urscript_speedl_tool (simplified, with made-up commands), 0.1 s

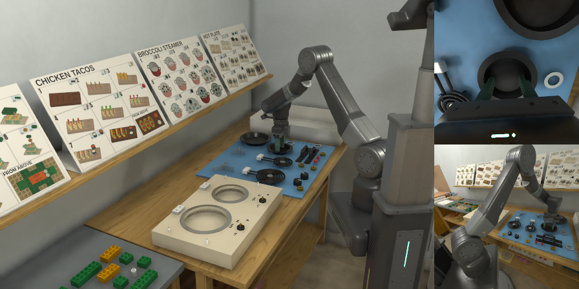R 274 796 1807, 0 100 0, 47 0 88, 53. Base. Camera 830, -1 39 92, 100 3 0

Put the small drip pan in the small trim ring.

speedl(in_tool([-0.001, 0.001, 0.009, 0.00, 0.00, 0.00]), a=5)
rq_move(89)
set_base([0.000, 0.000, 0.00])
